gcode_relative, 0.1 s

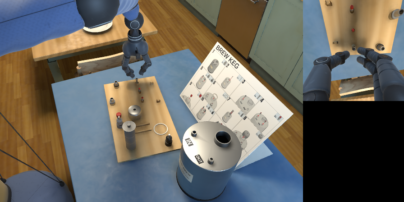R 757 235 82, -1 -1 -100, -100 6 1, 20, tips 0 -22 177, 15 20 178, -15 21 178. Base. Camera 651 -658 845, 13 67 -73, 98 -19 0

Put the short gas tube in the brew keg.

G91 G1 X-0.1 Y-0.6 Z-0.4 A0.0 B0.0 C0.0 S20.3
